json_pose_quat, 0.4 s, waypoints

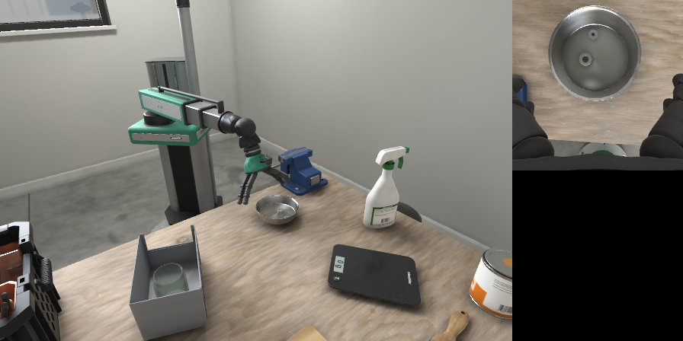R 489 611 66, 26 31 -91, 77 -64 0, 126, tips 18 -98 129, 18 99 131, -18 100 131, -18 -99 131. Camera 1403 780 642, -87 -19 -46, -19 98 -5
{"arm": {"position": [0.489, 0.611, 0.066], "rotation": [0.087, -0.887, -0.414, -0.187], "gripper": 0.126, "thumb": [0.018, -0.098, 0.129], "index": [0.018, 0.099, 0.131], "middle": [-0.018, 0.100, 0.131], "ring": [-0.018, -0.099, 0.131]}}

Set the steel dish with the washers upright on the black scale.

{"arm": {"position": [0.516, 0.646, 0.060], "rotation": [0.075, -0.892, -0.413, -0.165], "thumb": [0.018, -0.089, 0.136], "index": [0.018, 0.086, 0.139], "middle": [-0.018, 0.087, 0.138], "ring": [-0.018, -0.086, 0.139]}}
